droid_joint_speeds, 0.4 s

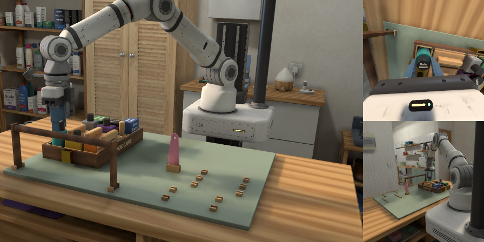R joints 31 49 68 0 63 46, 640 -347 113, 0 0 -100, -97 -23 0, 37. Torso joints 527. Base. Camera 1525 320 440, -92 -30 -27, -32 95 5

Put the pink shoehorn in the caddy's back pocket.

[0.00, -0.03, -0.03, 0.00, 0.06, 0.00, 0.61, 0.000, 0.000, 0.000, 0.000]
